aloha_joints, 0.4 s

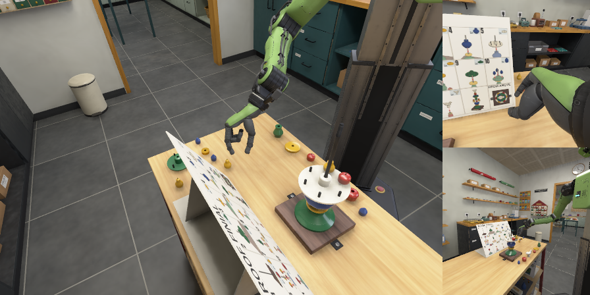R joints -14 40 99 -55 104, 449 -445 888, 47 15 -87, 30 -96 0, 16, tips 15 25 124, 15 70 126, 6 43 73, -10 40 66. Torso joints 824. Camera 975 -286 1403, -68 -28 -67, -31 95 -8
[-0.245, 0.699, 1.734, -0.955, 1.812, 0.17, 0.015, 0.025, 0.124, 0.015, 0.070, 0.126, 0.006, 0.043, 0.073, -0.010, 0.040, 0.066, 0.824]

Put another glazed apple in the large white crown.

[-0.173, 0.732, 1.396, -0.762, 1.909, 0.17, 0.015, 0.025, 0.124, 0.015, 0.069, 0.126, 0.006, 0.044, 0.075, -0.010, 0.040, 0.065, 0.824]
